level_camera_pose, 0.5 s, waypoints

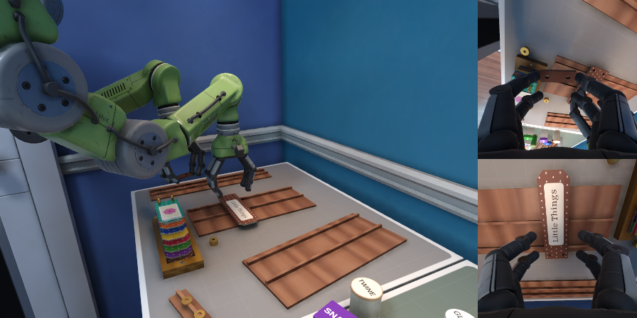R -37 318 728, -1 100 -1, -93 -1 -37, 64, tips 18 -40 147, 18 40 147, -18 40 147, -18 -40 147. L -160 271 719, 14 98 -15, 75 -1 66, 53, tips 18 34 146, 18 -34 147, -18 -32 146, -18 32 146. Base. Camera 386, -2 31 95, 100 5 0
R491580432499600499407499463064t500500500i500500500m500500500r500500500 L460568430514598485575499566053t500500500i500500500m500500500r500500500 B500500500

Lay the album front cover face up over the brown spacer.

R491585433500600500407500462065t500501500 L453565411508598481592500538037t500497500i500505500m500501500r500498500
